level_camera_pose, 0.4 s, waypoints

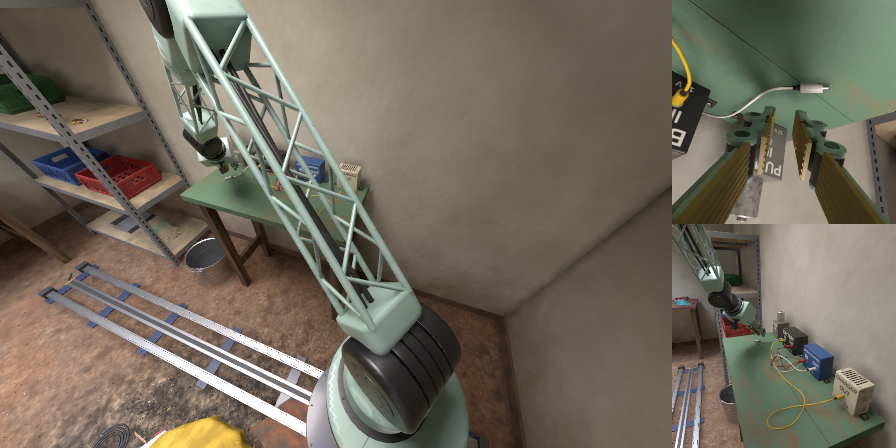R -507 558 958, -20 70 68, -96 1 -29, 24. Base. Camera 628, 0 70 71, 100 0 0
R373640489480570568404501471024 B500500500

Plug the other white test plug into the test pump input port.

R372638490456577546428500431024
